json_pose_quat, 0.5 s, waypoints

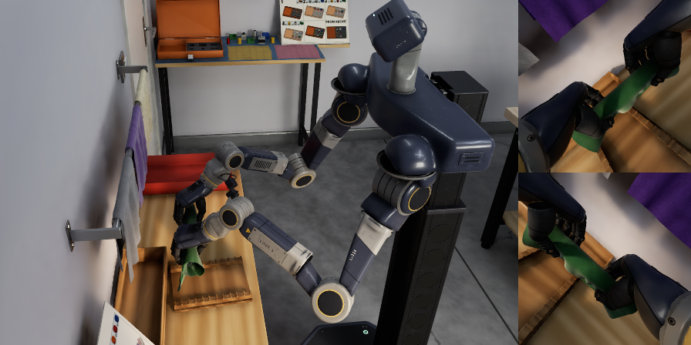R 566 -80 109, 10 15 -98, 96 26 14, 15, tips 18 30 124, 21 64 126, 4 56 127, -13 53 123, -28 54 109. L 567 39 109, 10 -15 -98, -95 27 -14, 14, tips 18 -32 123, 21 -66 126, 3 -58 126, -13 -55 122, -28 -56 110. Base. Camera 519 1115 1057, -11 -83 -54, -99 12 1
{"right": {"position": [0.566, -0.080, 0.109], "rotation": [0.004, -0.603, -0.793, -0.089], "gripper": 0.015, "thumb": [0.018, 0.030, 0.124], "index": [0.021, 0.064, 0.126], "middle": [0.004, 0.056, 0.127], "ring": [-0.013, 0.053, 0.123], "little": [-0.028, 0.054, 0.109]}, "left": {"position": [0.567, 0.039, 0.109], "rotation": [0.007, 0.599, -0.796, 0.092], "gripper": 0.014, "thumb": [0.018, -0.032, 0.123], "index": [0.021, -0.066, 0.126], "middle": [0.003, -0.058, 0.126], "ring": [-0.013, -0.055, 0.122], "little": [-0.028, -0.056, 0.110]}, "base": [0.000, 0.000, 0.000]}

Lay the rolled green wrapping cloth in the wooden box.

{"right": {"position": [0.567, -0.081, 0.111], "rotation": [0.004, -0.604, -0.792, -0.091], "gripper": 0.000, "thumb": [0.017, 0.052, 0.117], "index": [0.020, 0.049, 0.121], "middle": [0.005, 0.045, 0.122], "ring": [-0.013, 0.050, 0.122], "little": [-0.028, 0.053, 0.109]}, "left": {"position": [0.568, 0.041, 0.111], "rotation": [0.007, 0.601, -0.794, 0.094], "gripper": 0.000, "thumb": [0.018, -0.059, 0.112], "index": [0.020, -0.046, 0.119], "middle": [0.004, -0.046, 0.121], "ring": [-0.012, -0.053, 0.121], "little": [-0.027, -0.055, 0.109]}, "base": [0.002, 0.013, 0.000]}
